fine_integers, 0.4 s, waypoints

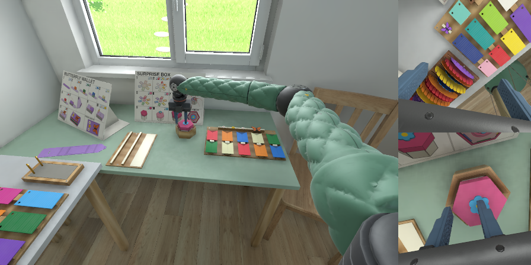R 922 -300 81, 0 0 -100, -51 -86 0, 38. L 434 612 378, 0 0 -100, 0 -100 0, 110. Head -25 37. Camera 138 -34 625, 72 -34 -60, -43 -90 0
92222,-30041,8098,30249,-8363,14,3849,43415,61235,37800,31406,8,-36,11000,-4408,6417

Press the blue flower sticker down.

91314,-29627,14098,30221,-8582,31,5945,43428,61204,37813,31408,15,-36,11000,-4278,6414
